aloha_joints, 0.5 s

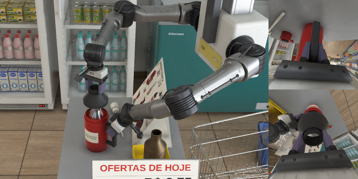R joints 94 12 -102 70 98 -81 -166, 614 -29 328, 0 0 -100, 69 -73 0, 53. L joints 82 22 -124 91 -132 26 -130, 555 37 124, 36 -42 -83, 76 65 0, 22. Torso joints 470. Base. Camera 959 1407 1281, -29 -79 -54, -95 32 4
[1.437, 0.390, -2.156, 1.590, -2.298, 0.456, -2.263, 0.23, 1.644, 0.208, -1.784, 1.221, 1.708, -1.411, -2.903, 0.56, 0.470, 0.000, 0.000, 0.000]

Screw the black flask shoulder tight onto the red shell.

[1.441, 0.391, -2.157, 1.594, -2.295, 0.457, -2.264, 0.00, 1.560, 0.197, -1.827, 1.199, 1.655, -1.321, -2.895, 0.45, 0.468, 0.000, 0.000, 0.000]
